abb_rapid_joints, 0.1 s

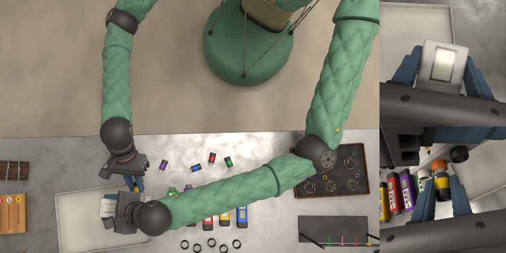R joints 54 15 -38 90 -131 74 22, 962 35 936, 52 55 -66, 48 -82 -32, 21. L joints 75 22 -62 69 -96 59 -23, 1056 0 959, 39 -63 -67, -87 -50 -3, 55. Torso joints 564. Camera 818 131 1918, -10 -7 -99, -56 83 0
T_ROB_R: MoveAbsJ [54.3,15.4,-37.5,90.0,-130.9,73.8,22.5], vmax, fine, tool0;
T_ROB_R: g_MoveTo 20.7;
T_ROB_L: MoveAbsJ [74.8,22.5,-61.8,69.1,-96.3,59.1,-23.4], vmax, fine, tool0;
T_ROB_L: g_MoveTo 54.7;
Set_torso [564.1];

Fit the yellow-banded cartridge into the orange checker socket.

T_ROB_R: MoveAbsJ [54.5,15.1,-37.5,89.3,-131.1,73.0,22.2], vmax, fine, tool0;
T_ROB_R: g_MoveTo 0.0;
T_ROB_L: MoveAbsJ [74.7,22.7,-61.9,69.7,-96.7,59.0,-21.7], vmax, fine, tool0;
T_ROB_L: g_MoveTo 36.0;
